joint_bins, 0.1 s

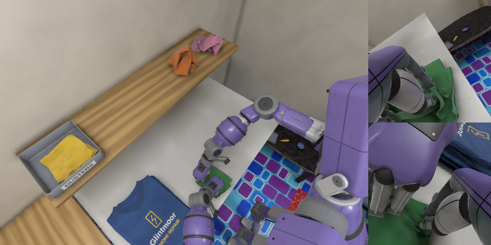R joints 109 11 -122 84 106 -30 -24, 436 77 813, -7 -14 -99, 4 99 -14, 0, tips 17 40 125, 22 51 126, 4 47 125, -13 47 122. L joints 59 54 -66 111 92 -46 -52, 349 79 813, -5 -18 -98, -3 98 -18, 0, tips 16 -44 122, 21 -58 126, 2 -54 125, -13 -50 122. Torso joints 450. Base. Camera 304 392 1826, 36 -42 -83, -76 -65 0

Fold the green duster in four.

127 128 129 128 127 127 128 0 128 128 128 128 128 128 128 128 128 128 128 128 127 128 128 127 128 128 127 0 128 128 128 128 128 128 128 128 128 128 128 128 128 128 128 128
